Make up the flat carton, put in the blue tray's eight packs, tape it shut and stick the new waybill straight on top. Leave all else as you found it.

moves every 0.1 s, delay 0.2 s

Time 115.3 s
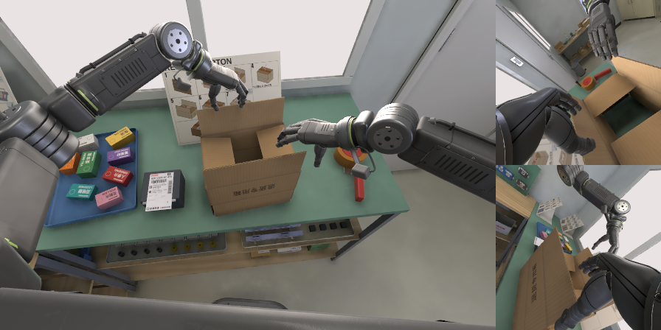C556 R524612331478596516416472547080t512489603i518589604m503589605r490590602l477588586e610573269 L483607371503600500402503479050t513492604i518429605m504430605r490429603l477427592e412570309 E504556

R488524466505519511500 L497526528
R493532481 L499534511
R495533495 L501535496
R495524511500502499500 L504525482
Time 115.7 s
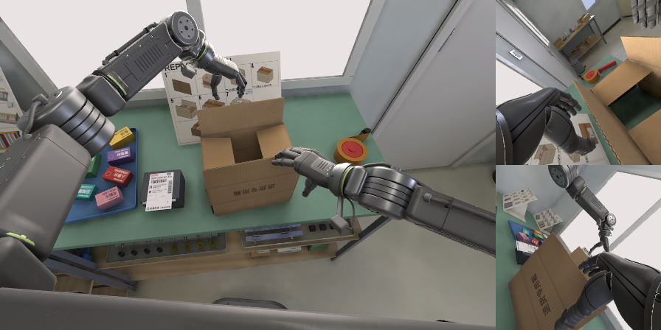C556 R519617319470591530436458564080t512489603i518589604m503589605r490590602l477588586e612583255 L482612384501600499402501479050t513492604i518429605m504430605r490429603l477427592e426568314 E504556

R493514523498501497500 L505514472e475512490
R492506529495501495500 L507506465
R492503532493500493500 L507505461
R492506532491500491500r499503499 L508510460
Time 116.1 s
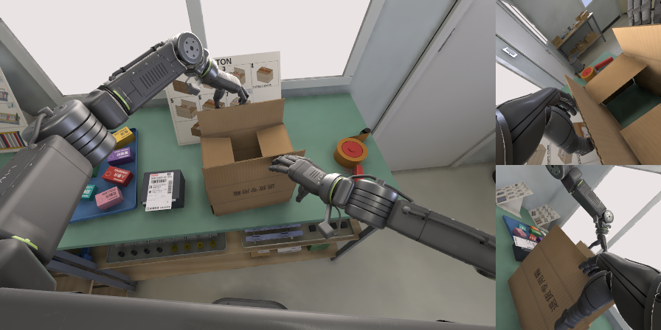C556 R517624322471591530438458566080t512489603i518589604m503589605r490588603l477588586e609590253 L484619379500600501402500479050t513492604i517429605m504430605r490429603l477427592e425573313 E504556

R492510531490500490500r498505499 L508515462
R493515529489500489500r497507499 L508522466i502499500
R494519525489500489500r497507498 L507527470i503499500
R495523519489500488500r496508498 L505532476i504499500
